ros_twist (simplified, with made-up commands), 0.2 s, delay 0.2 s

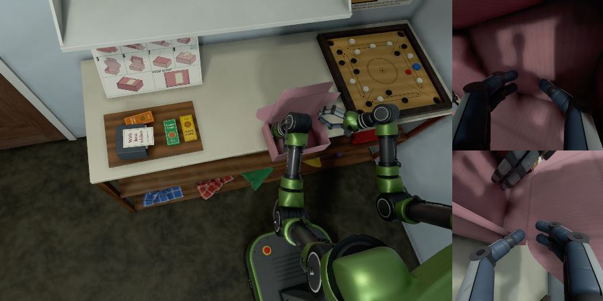R 606 -109 862, 55 76 -35, 38 15 91, 16, tips 0 -12 143, 12 21 146, -12 21 147. L 583 34 791, 14 -47 -87, 25 87 -43, 31, tips 0 26 146, 12 -23 146, -12 -23 147. Base. Camera 166 510 1900, 34 -17 -93, -24 -97 9

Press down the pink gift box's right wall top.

right_twist: {linear: {x: -0.035, y: -0.038, z: 0.006}, angular: {x: -0.56, y: -0.35, z: 0.17}}
right_gripper: {position: 0.057}
right_thumb: {thumb_x: 0.000, thumb_y: 0.000, thumb_z: 0.000}
right_index: {index_x: 0.000, index_y: 0.000, index_z: 0.000}
right_middle: {middle_x: 0.000, middle_y: 0.000, middle_z: 0.000}
left_twist: {linear: {x: 0.001, y: 0.002, z: -0.001}, angular: {x: 0.00, y: 0.00, z: 0.00}}
left_gripper: {position: 0.049}
left_thumb: {thumb_x: 0.000, thumb_y: 0.000, thumb_z: 0.000}
left_index: {index_x: 0.000, index_y: 0.000, index_z: 0.000}
left_middle: {middle_x: 0.000, middle_y: 0.000, middle_z: 0.000}
cmd_vel: {linear: {x: 0.000, y: 0.000}, angular: {z: 0.00}}
